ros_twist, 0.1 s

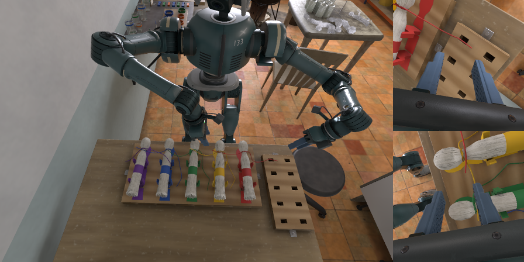R 441 -53 145, 0 34 -94, 100 -6 -3, 40. L 457 293 130, -4 -46 -89, -27 86 -44, 40. Base. Camera 838 -95 771, -56 1 -83, -2 100 2

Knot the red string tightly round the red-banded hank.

right_twist: {linear: {x: -0.150, y: -0.097, z: 0.110}, angular: {x: 0.00, y: 0.00, z: 0.00}}
right_gripper: {position: 0.040}
left_twist: {linear: {x: -0.026, y: 0.011, z: 0.110}, angular: {x: 0.00, y: 0.00, z: 0.00}}
left_gripper: {position: 0.040}
cmd_vel: {linear: {x: 0.000, y: 0.000}, angular: {z: 0.00}}
